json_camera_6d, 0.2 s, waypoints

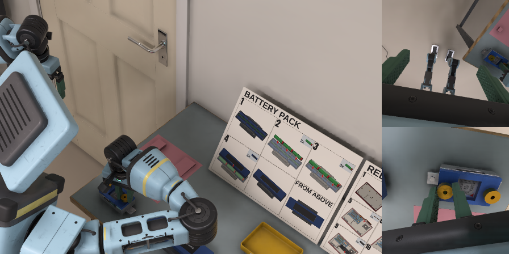R -197 208 1903, -2 68 73, -94 -27 22, 23. L -427 -112 1853, -2 68 73, 91 32 -27, 110. Base. Camera 2437, 2 -68 -73
{"right": {"position": [-0.197, 0.208, 1.903], "rotation": [-0.350, 0.683, -0.642, -0.937, -0.269, 0.224], "gripper": 0.023}, "left": {"position": [-0.427, -0.112, 1.853], "rotation": [0.418, -0.659, 0.626, 0.908, 0.316, -0.274], "gripper": 0.110}, "base": [0.000, 0.000, 0.000]}

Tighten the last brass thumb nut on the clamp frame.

{"right": {"position": [-0.197, 0.209, 1.900], "rotation": [-0.731, 0.487, -0.477, -0.682, -0.540, 0.493], "gripper": 0.018}, "left": {"position": [-0.427, -0.112, 1.853], "rotation": [0.418, -0.659, 0.625, 0.908, 0.316, -0.274], "gripper": 0.110}, "base": [-0.001, 0.000, 0.000]}
